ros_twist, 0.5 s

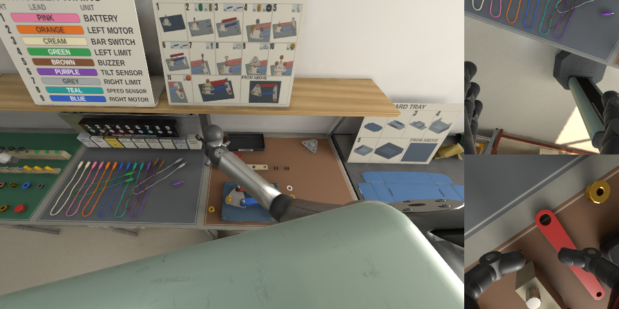R 558 -23 845, 24 3 -97, 72 -67 16, 31, tips 0 -25 129, 23 103 129, 0 23 131, -23 103 129. L 361 430 1262, 0 0 -100, 0 -100 0, 126, tips 0 76 145, 23 -74 147, 0 -74 147, -23 -74 147. Base. Head -13 56. Camera 123 -13 1498, 54 -13 -83, -22 -97 0

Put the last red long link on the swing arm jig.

right_twist: {linear: {x: 0.045, y: -0.027, z: -0.061}, angular: {x: -0.18, y: 0.44, z: 0.97}}
right_gripper: {position: 0.031}
right_thumb: {thumb_x: 0.000, thumb_y: 0.000, thumb_z: 0.000}
right_index: {index_x: 0.000, index_y: 0.000, index_z: 0.000}
right_middle: {middle_x: 0.000, middle_y: 0.000, middle_z: 0.000}
right_ring: {ring_x: 0.000, ring_y: 0.000, ring_z: 0.000}
left_twist: {linear: {x: 0.000, y: -0.001, z: 0.000}, angular: {x: 0.00, y: 0.00, z: 0.00}}
left_gripper: {position: 0.126}
left_thumb: {thumb_x: 0.000, thumb_y: 0.000, thumb_z: 0.000}
left_index: {index_x: 0.000, index_y: 0.000, index_z: 0.000}
left_middle: {middle_x: 0.000, middle_y: 0.000, middle_z: 0.000}
left_ring: {ring_x: 0.000, ring_y: 0.000, ring_z: 0.000}
cmd_vel: {linear: {x: 0.000, y: 0.000}, angular: {z: 0.000}}
head: {pan: 0.00, tilt: 0.00}
